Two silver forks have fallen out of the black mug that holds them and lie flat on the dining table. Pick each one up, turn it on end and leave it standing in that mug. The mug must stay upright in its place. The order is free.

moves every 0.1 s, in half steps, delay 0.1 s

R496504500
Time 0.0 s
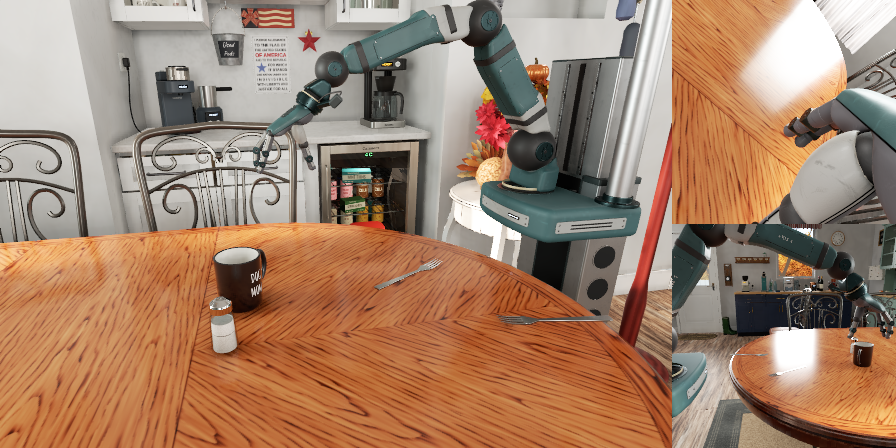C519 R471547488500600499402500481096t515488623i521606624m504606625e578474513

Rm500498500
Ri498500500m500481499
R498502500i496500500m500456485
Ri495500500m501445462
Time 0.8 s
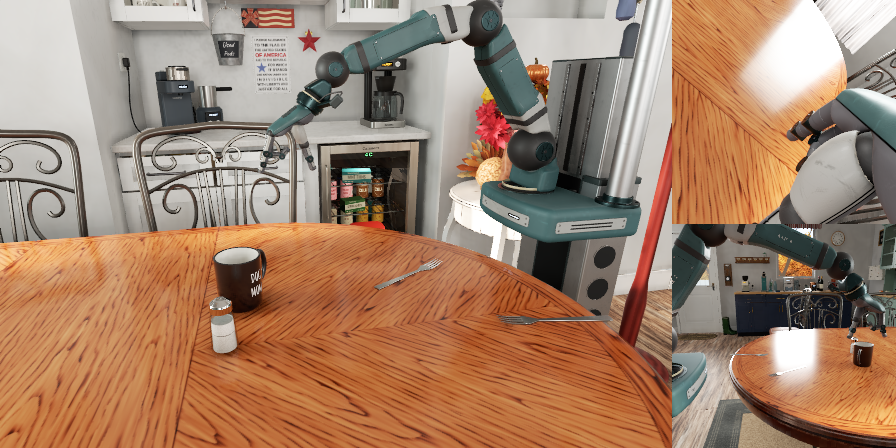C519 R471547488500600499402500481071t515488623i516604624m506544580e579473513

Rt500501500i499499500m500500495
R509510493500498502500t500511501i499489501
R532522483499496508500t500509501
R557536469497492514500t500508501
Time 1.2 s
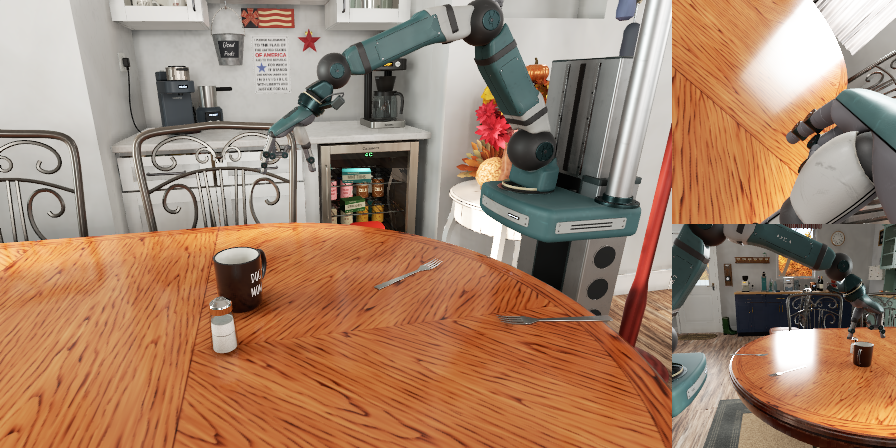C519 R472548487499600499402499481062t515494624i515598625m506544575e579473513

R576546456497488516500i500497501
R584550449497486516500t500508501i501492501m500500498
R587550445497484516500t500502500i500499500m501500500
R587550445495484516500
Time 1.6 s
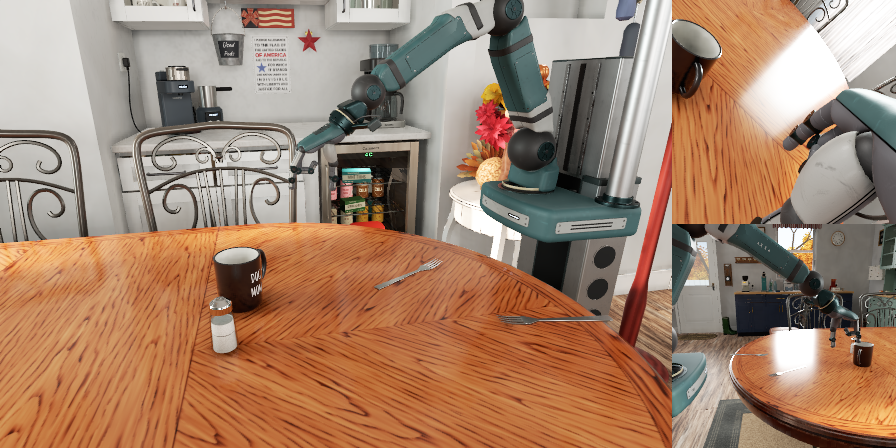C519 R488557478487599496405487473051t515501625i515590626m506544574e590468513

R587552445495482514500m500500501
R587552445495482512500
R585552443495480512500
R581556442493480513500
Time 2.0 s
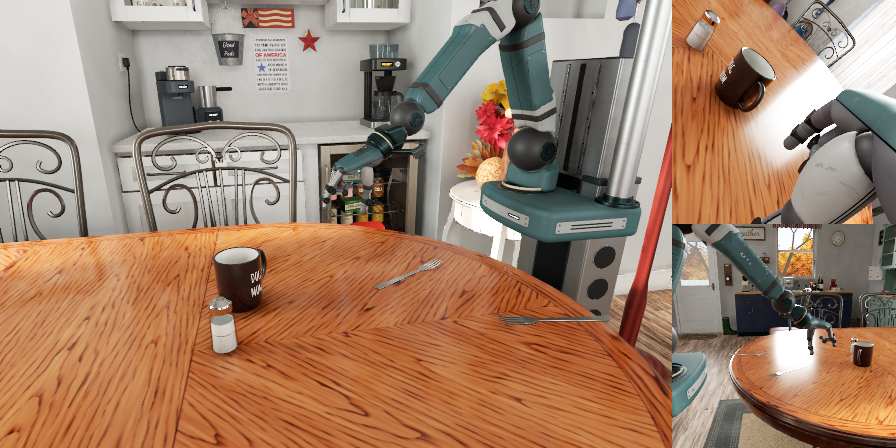C519 R506567467478597491411476462053t515500625i515593625m506544574e597465512

R575562442493480513500
R558560449493482509500
R537550459493486507500
R518534475496492504500
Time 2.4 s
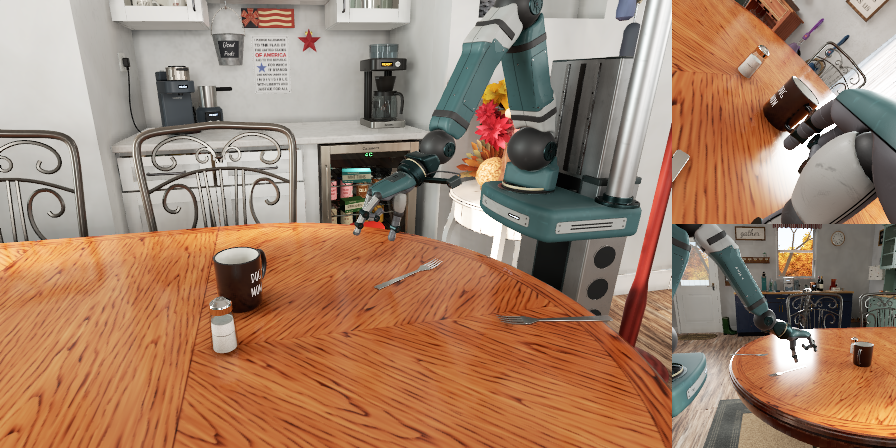C519 R520578455471594483419467452053t515500625i515593625m506544574e597466507

R505518490498496502500
hold
hold
R494504505
hold
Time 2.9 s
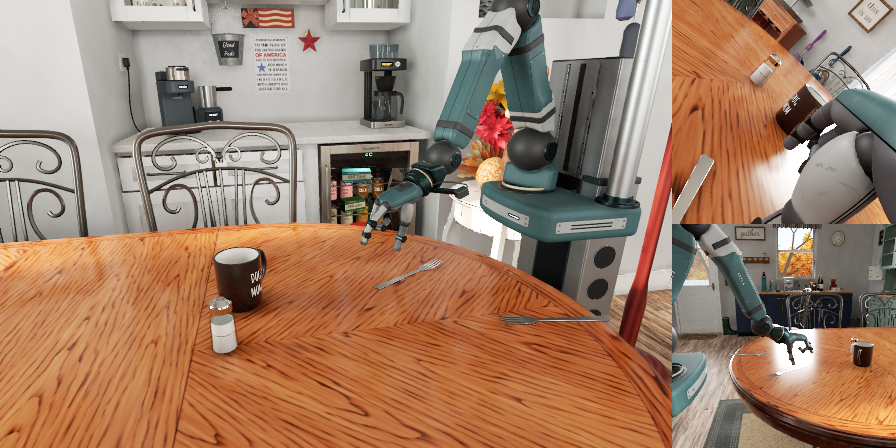C519 R522581452470593481421464450053t515500625i515593625m506544574e594468504

R492504503498500502500
R481504492493498509500
R471508482489498517500
R462516471486496521500
R462522471486496519500
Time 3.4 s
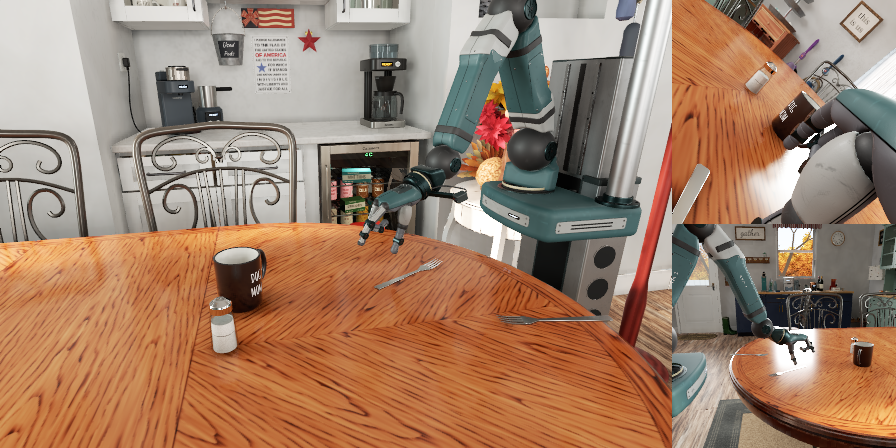C519 R520581450464591477424458451053t515500625i515593625m506544574e591470501

R470526477489498515500
R479524486491498511500
R486516497
hold
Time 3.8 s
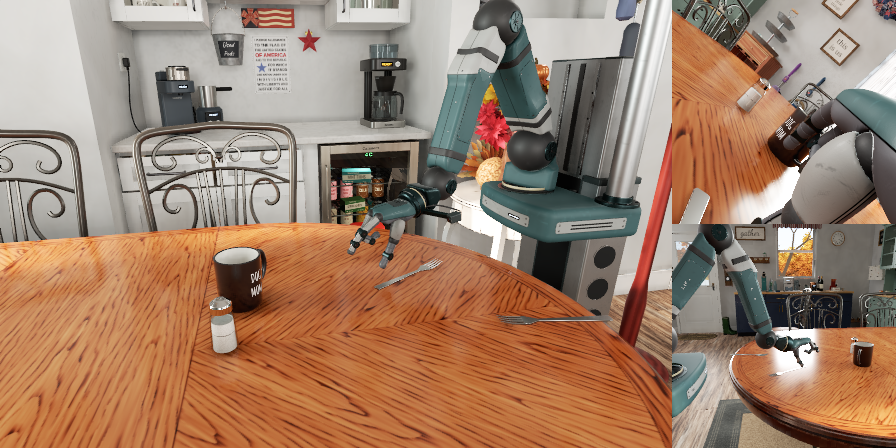C519 R514585444455584470430446454053t515500625i515593625m506544574e581477494

hold
hold
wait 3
R489504507500500500500
R489506509
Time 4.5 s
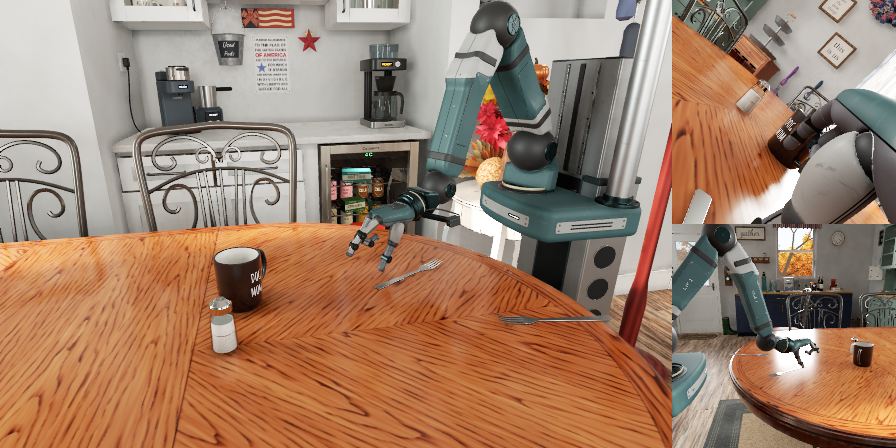C519 R514585443454583469431445454053t515500625i515593625m506544574e581477494

hold
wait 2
R494504505
R496508504500498500500
R498512502
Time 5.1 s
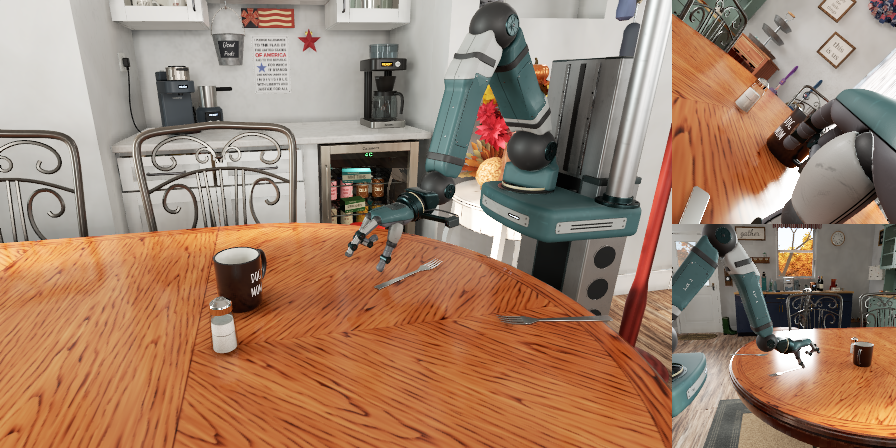C519 R514586444454583469430445454053t515500625i515593625m506544574e580478494

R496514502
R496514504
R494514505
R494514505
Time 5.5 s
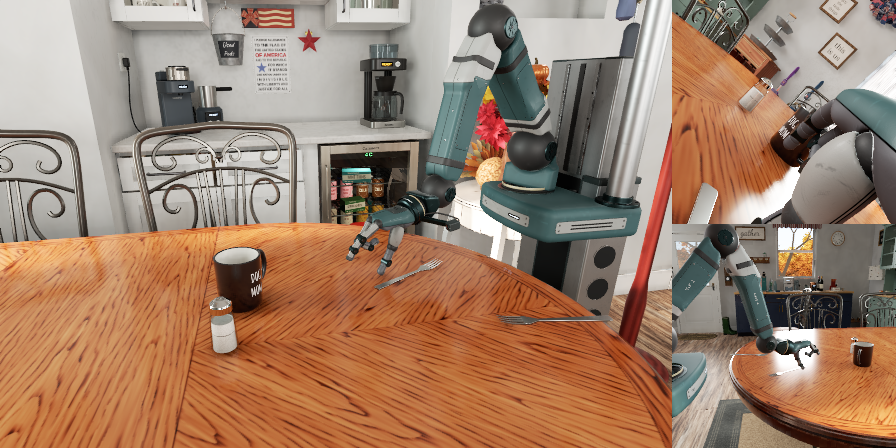C519 R514588443454583469431445454053t515500625i515593625m506544574e579479493

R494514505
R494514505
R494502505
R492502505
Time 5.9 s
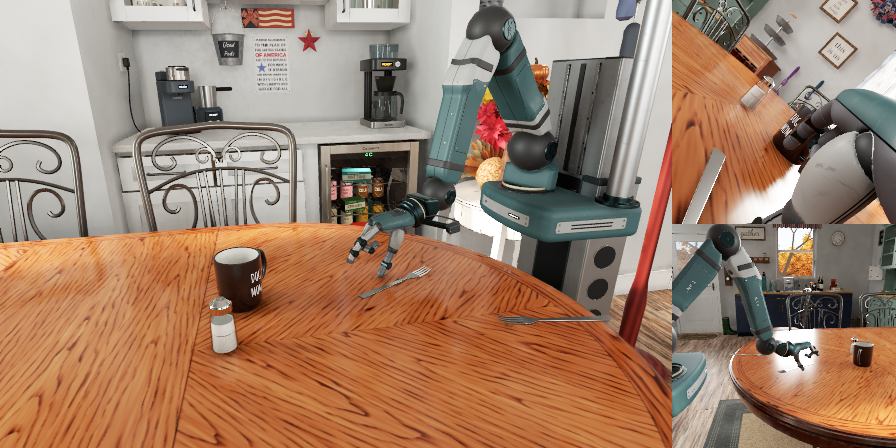C519 R514589443454583469431445454052t515502625i515593625m506544574e578480492

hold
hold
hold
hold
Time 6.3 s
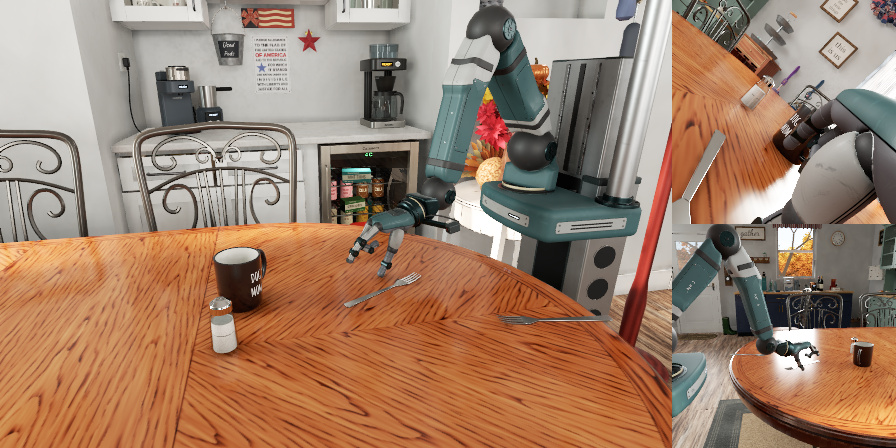C519 R514589443454583469431445454053t515501625i515593625m506544574e578480492

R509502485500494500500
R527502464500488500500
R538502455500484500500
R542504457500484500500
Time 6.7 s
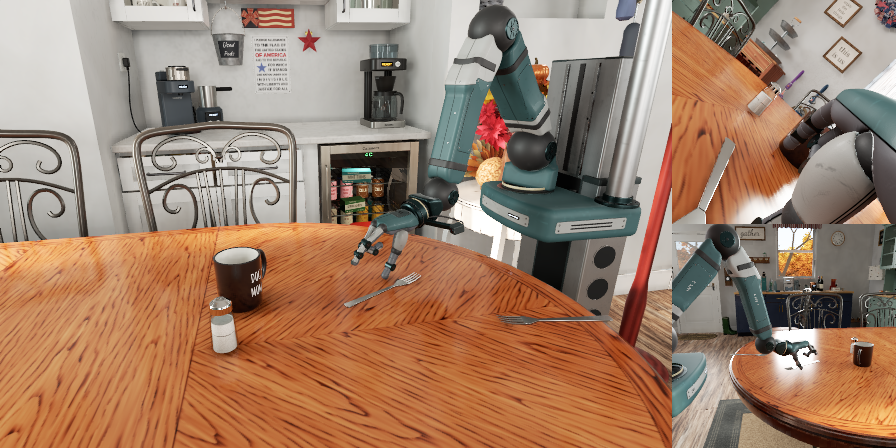C519 R517589439455583468433445451053t515501625i515593625m506544574e579479491

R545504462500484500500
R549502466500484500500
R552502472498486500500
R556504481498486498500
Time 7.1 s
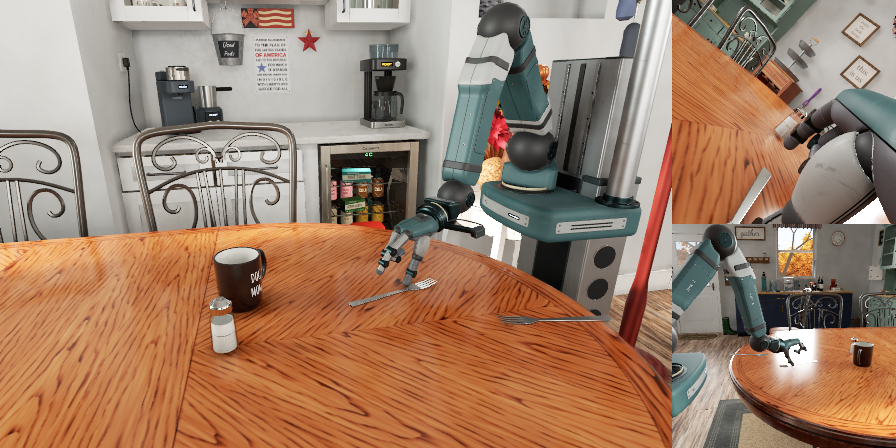C519 R528589430458583464438445444053t515501624i515593625m506544574e583479487

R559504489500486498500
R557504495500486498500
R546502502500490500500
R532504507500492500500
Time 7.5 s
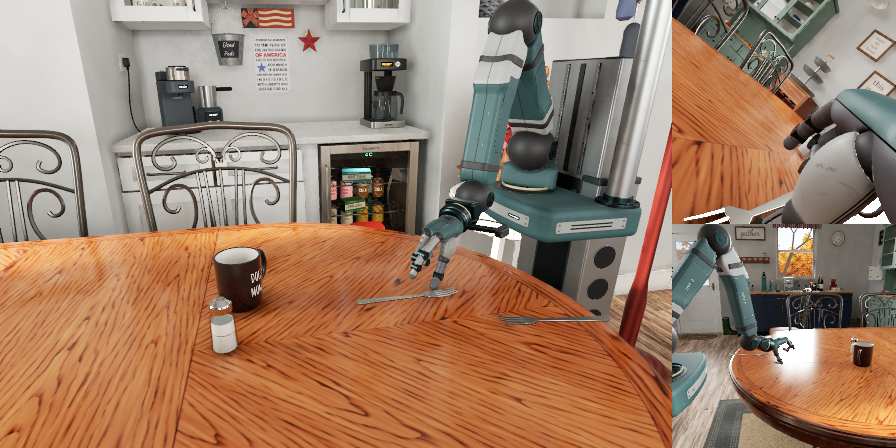C519 R541589426462583460443445439053t515501624i515593625m506544574e588477485

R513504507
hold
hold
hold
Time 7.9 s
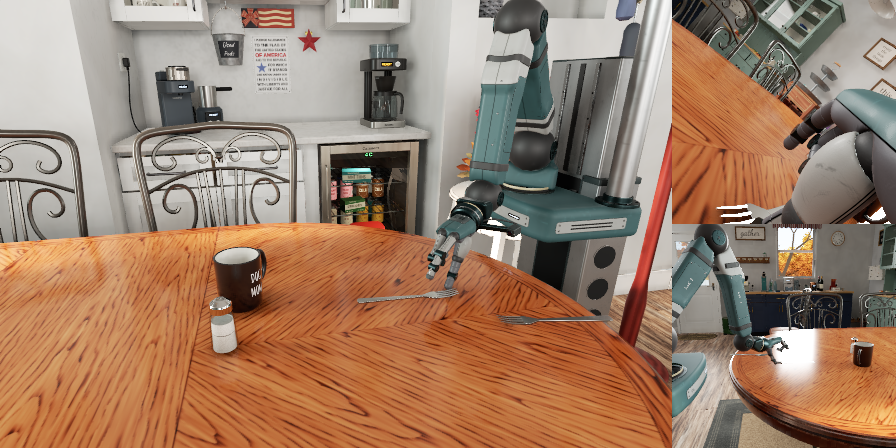C519 R547589426463583459446444437053t515501624i515593625m506544574e590477484

hold
R489492507t500503499i500495497
R491480509500500498500t501508495i501487486
R490478519503504488500t500511487i501487483
R492484529508508479500t500512484i501490487
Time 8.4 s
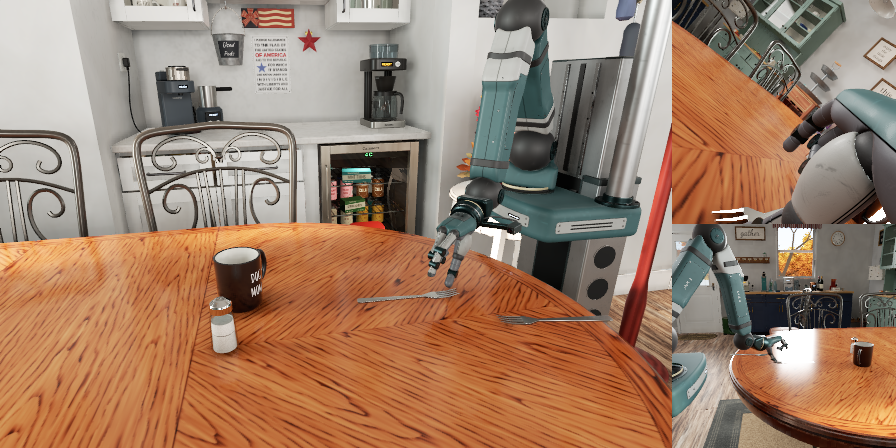C519 R547587426464583459445445437045t515504623i515585621m506544574e592475486

R491492535510510475500t500509487i501491494
R493498540510510475500t501512493i501490499
R492504544510512473500i501495499
R492508546510512473500t501504499i501495500
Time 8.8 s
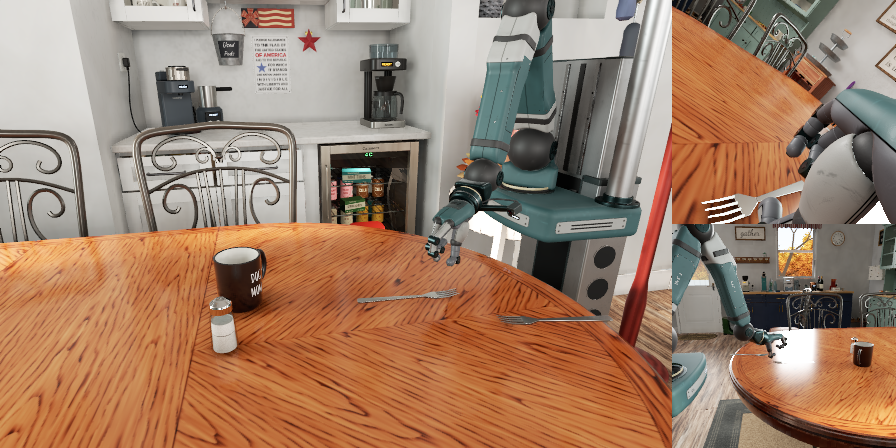C519 R548584432475590466434458438024t516518607i517572608m506544574e597469495

R490514547510514475500t500502500i500499500
R490518547510514475500t500500499i501495498m500500499
R492522548510514475500t500501500i500498500m500499500
R492526548510514475500t501503500
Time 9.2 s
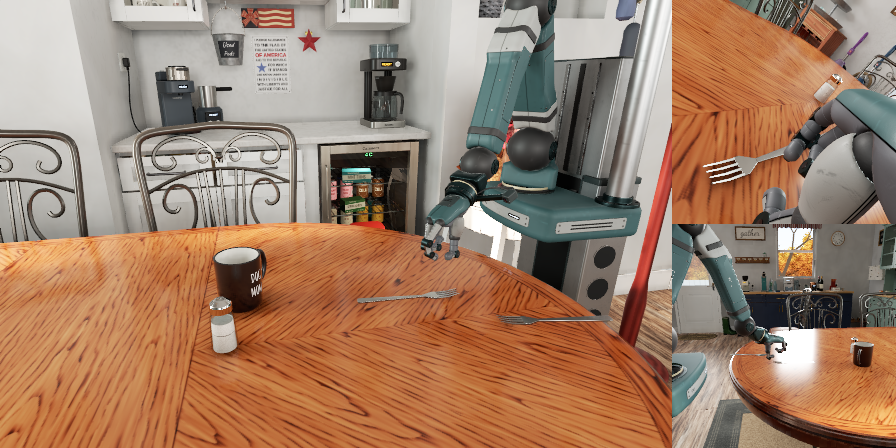C519 R549587440489596474422475443017t517524606i517567607m506544574e600467500

R492534546510514477500t500503500i500498500
R490540543510514477500t501510497i502490496m500500497
R491542537508512481500t500502499i500497499m500501500
R490538527505510486500t500500501i499503502
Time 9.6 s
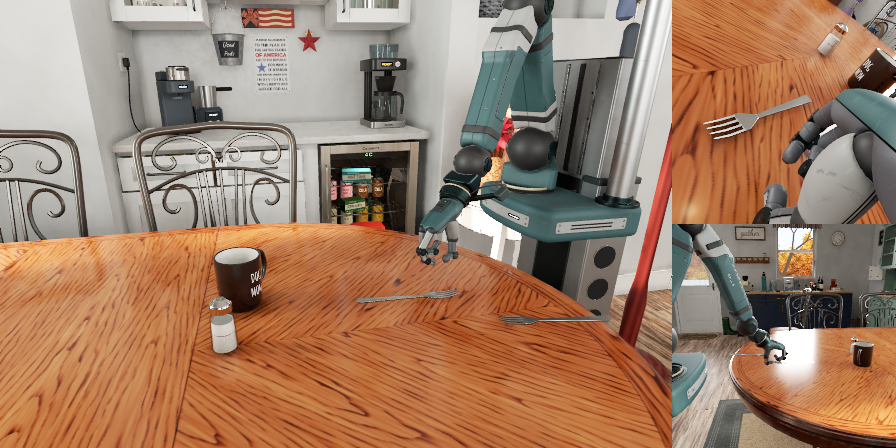C519 R551593448502598482413493451010t517528606i518563606m506543574e599467501

R490526519503504492500i499506503
Rt500498501m500500501
Ri500501500
hold
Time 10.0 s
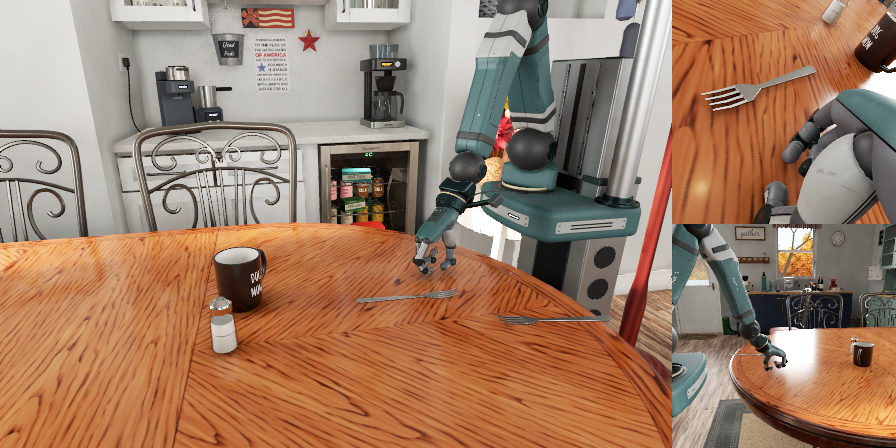C519 R551598450508598484411500454012t517528606i518566608m506544574e596468499

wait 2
R489502509
R487502509
hold
R489502509500500498500
hold
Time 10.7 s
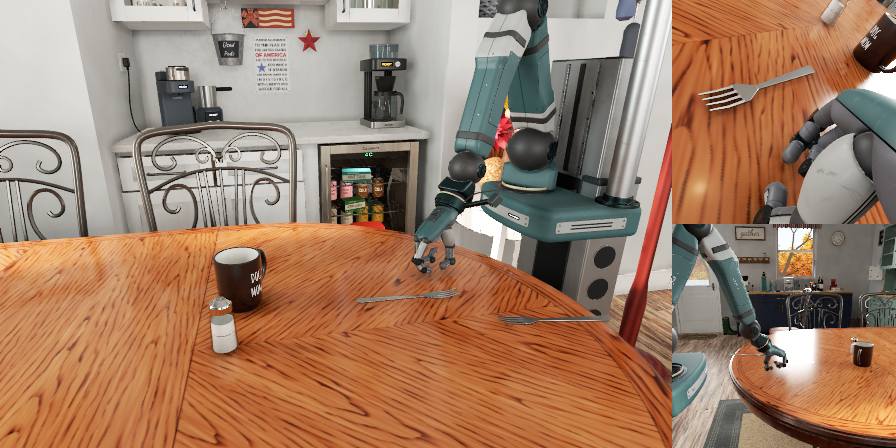C519 R550598451508598484411500454012t517528606i518566608m506544574e596468499

hold
R475484490495494510500t499491501i499509500
R456464472492488519500t498485507i498520510
R443458459490486525500t499481515i498523517
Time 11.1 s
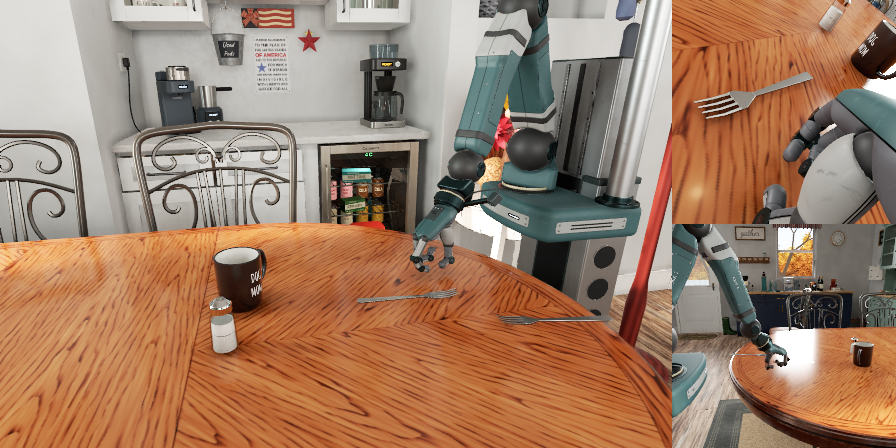C519 R548595448504598483412495453019t517523607i517570608m506544574e596468499

R439466455490488525500t500480515
R436476453490490525500t502487510
R434480450490490523500t500494504i500503502
R434484448490490523500t501499501
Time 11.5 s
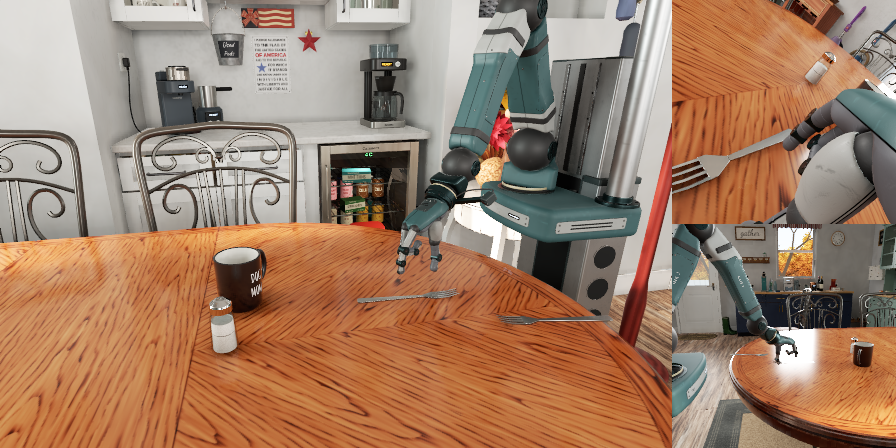C519 R537588438488597477419477447051t517502624i515591625m506544574e595469497

R434486448490490525500t500499500
R432490448490492525500t498499500
R432496448490492525500
R432502448492492525500
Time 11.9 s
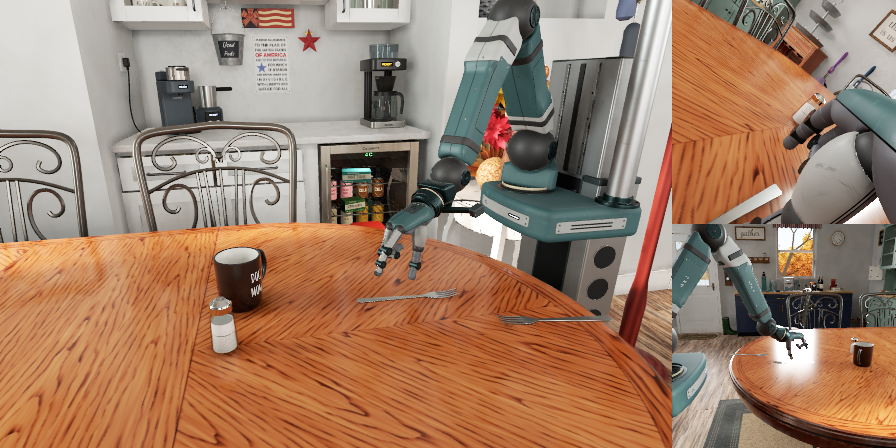C519 R524585425474592470427461444053t516501624i515593626m506544574e589474491

R436506451492492525500
R445510461492494521500
R460514475493496515500
R475512490
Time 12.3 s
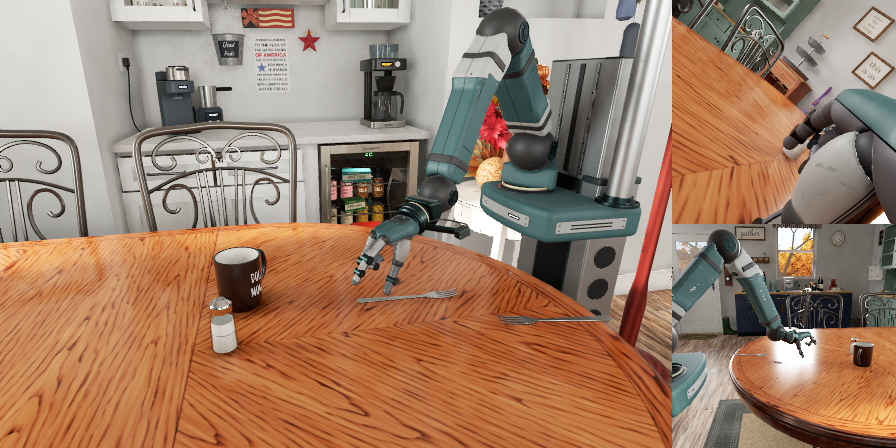C519 R513585414461585464437447443053t515501624i515593626m506544574e581482484

R486506501498498504500
hold
hold
R492514505
